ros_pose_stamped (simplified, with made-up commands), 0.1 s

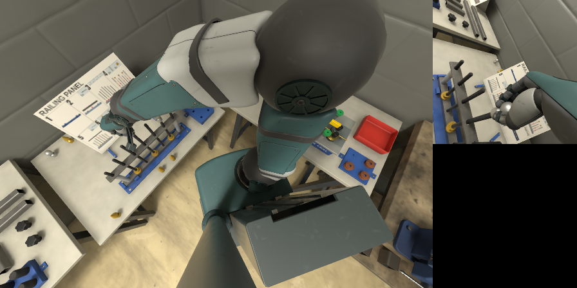R 315 394 305, 15 -3 -99, 39 92 4, 9, tips 16 33 124, 23 53 124, 7 61 126. Base. Camera -6 158 814, 35 -10 -93, -28 -96 0
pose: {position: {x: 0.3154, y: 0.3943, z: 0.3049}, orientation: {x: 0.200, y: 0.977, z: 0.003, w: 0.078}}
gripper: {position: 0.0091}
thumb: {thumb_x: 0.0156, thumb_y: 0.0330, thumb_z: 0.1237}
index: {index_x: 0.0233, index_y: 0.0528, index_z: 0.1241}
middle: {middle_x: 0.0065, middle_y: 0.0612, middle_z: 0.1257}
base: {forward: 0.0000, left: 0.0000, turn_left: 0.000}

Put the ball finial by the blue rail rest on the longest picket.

pose: {position: {x: 0.3154, y: 0.3942, z: 0.3051}, orientation: {x: 0.201, y: 0.977, z: 0.003, w: 0.078}}
gripper: {position: 0.0109}
thumb: {thumb_x: 0.0156, thumb_y: 0.0310, thumb_z: 0.1237}
index: {index_x: 0.0233, index_y: 0.0548, index_z: 0.1241}
middle: {middle_x: 0.0065, middle_y: 0.0632, middle_z: 0.1257}
